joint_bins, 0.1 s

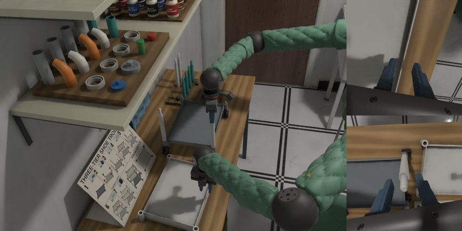R joints 75 14 -77 97 76 -101 69, 720 140 286, 0 0 -100, -20 98 0, 40. L joints 86 61 -112 107 -100 66 -46, 697 392 90, -1 0 -100, -100 7 1, 30. Torso joints 779. Base. Camera 446 1259 1298, 29 -70 -65, -95 -30 -10

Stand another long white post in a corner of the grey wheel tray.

136 131 125 128 136 131 123 92 128 128 128 128 128 128 128 69 128 128 128 128
